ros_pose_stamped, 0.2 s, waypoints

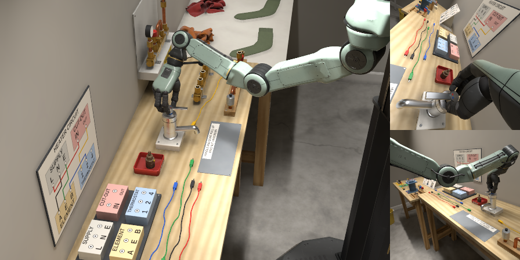R 652 -364 174, 0 0 -100, 72 69 0, 26, tips 20 32 149, 30 77 150, 8 77 150, -13 52 67. Base. Camera 866 1448 1471, -14 -78 -61, -98 18 -1
pose: {position: {x: 0.6517, y: -0.3637, z: 0.1744}, orientation: {x: -0.394, y: -0.919, z: -0.001, w: 0.001}}
gripper: {position: 0.0257}
thumb: {thumb_x: 0.0205, thumb_y: 0.0323, thumb_z: 0.1486}
index: {index_x: 0.0301, index_y: 0.0769, index_z: 0.1501}
middle: {middle_x: 0.0079, middle_y: 0.0772, middle_z: 0.1498}
ring: {ring_x: -0.0134, ring_y: 0.0517, ring_z: 0.0672}
base: {forward: 0.0000, left: 0.0000, turn_left: 0.000}

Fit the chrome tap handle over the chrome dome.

pose: {position: {x: 0.6518, y: -0.3639, z: 0.1782}, orientation: {x: -0.400, y: -0.916, z: -0.001, w: 0.001}}
gripper: {position: 0.0420}
thumb: {thumb_x: 0.0194, thumb_y: 0.0241, thumb_z: 0.1487}
index: {index_x: 0.0302, index_y: 0.0881, index_z: 0.1500}
middle: {middle_x: 0.0079, middle_y: 0.0875, middle_z: 0.1498}
ring: {ring_x: -0.0134, ring_y: 0.0492, ring_z: 0.0738}
base: {forward: 0.0001, left: 0.0000, turn_left: -0.001}
